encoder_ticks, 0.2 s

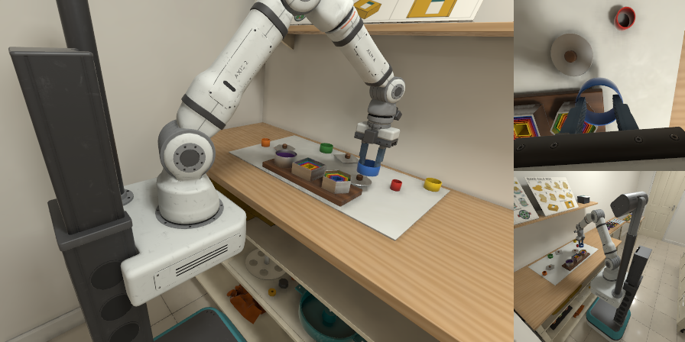R joints 19 31 98 0 51 -20, 578 -179 110, 0 -1 -100, 2 -100 1, 38. Torso joints 502. Base. Camera -187 -531 433, 59 68 -43, 77 -64 4
2264,2396,3168,2043,2626,1823,38,502,0,0,2048

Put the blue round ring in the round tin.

2209,2356,3231,2045,2605,1876,42,502,0,0,2048
